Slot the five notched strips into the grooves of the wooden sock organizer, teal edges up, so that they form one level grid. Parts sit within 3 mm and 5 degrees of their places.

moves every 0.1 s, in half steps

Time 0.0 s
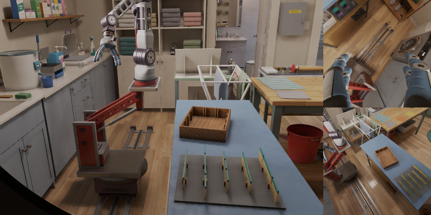C519 R416573678497591459424471442126t518426647i518574647m482574647r482426647e469475772

hold
B500497500
B500490500
B500478500
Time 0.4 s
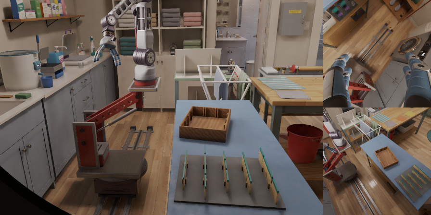C519 R415573675497591459424471442126t518426647i518574647m482574647r482426647e469475771

B500467500
B499457500
B499448500
B500441500
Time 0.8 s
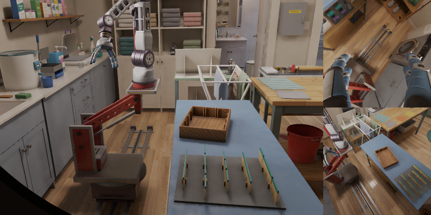C519 R414573660497591459424471442126t518426647i518574647m482574647r482426647e467475754

B500435500
B499431500
B499429500
B500429500
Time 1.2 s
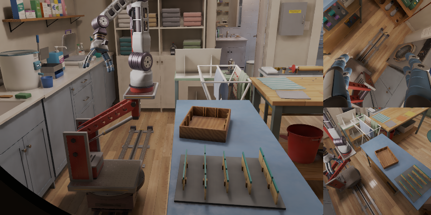C519 R412573629497591459424471442126t518426647i518574647m482574647r482426647e465475726

B500430500
B499433499
B499438499
B500445500
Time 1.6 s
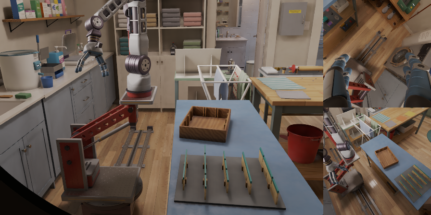C519 R409573604497591459423471442126t518426647i518574647m482574647r482426647e463475699

B500453500
B500462500
B500472500
B500483500
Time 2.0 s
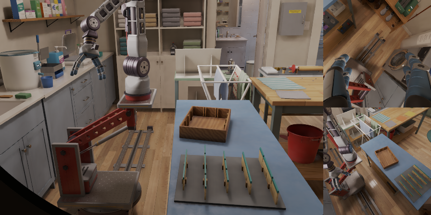C519 R408573587497591459424471442126t518426647i518574647m482574647r482426647e462475682

hold
hold
hold
hold
hold
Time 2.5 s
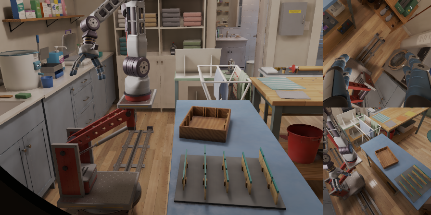C519 R408573587497591459423471442126t518426647i518574647m482574647r482426647e462475681

R510504493498500499500t500502500i500498500m500498500r500502500
R522508486497500497500t500506500i500494500m500494500r500506500
R541514472493498495500t500509500i500491500m500491500r500509500
R557518460491498492500t500510500i500490500m500490500r500510500
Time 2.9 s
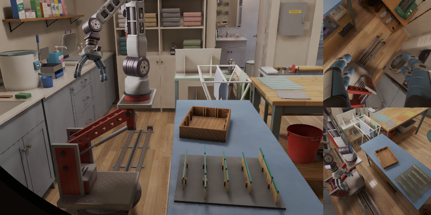C519 R414575582499590456423471443116t518434647i518566647m482566647r482434647e461475680

R574524447490498489500t500509500i500490500m500490500r500510500
R583528440488500488500t500507500i500490500m500490500r500510500
R591532437489500486500t500506500i500489500m500489500r500511500
R591532437489500486500t500505500i500489500m500489500r500511500
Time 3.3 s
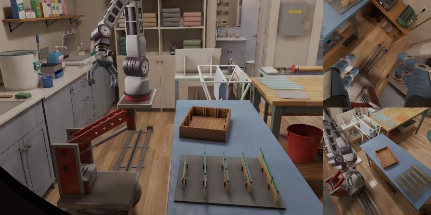C519 R432581570507586450421474445094t518443647i518553647m482553647r482447647e458475676

R591530437490498487500t500506500i500489500m500489500r500511500
R594530436491500490500t500507500i500489500m500489500r500511500
R593530434493502490500t500508500i500489500m500489500r500511500
R592530436493502490500t500508500i500489500m500489500r500511500
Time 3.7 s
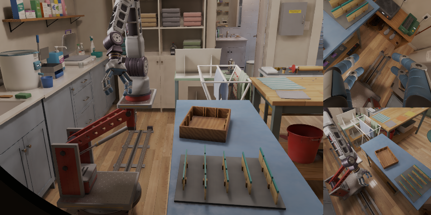C519 R450588557512583445419476447072t518452647i518540647m482540647r482460647e456475665

R592528436493504490500t500509500i500488500m500488500r500512500
R594528436495504491500t500509500i500488500m500488500r500512500
R594528435494506493500t500509500i500488500m500488500r500512500
R594528435494506493500t500509500i500488500m500488500r500512500
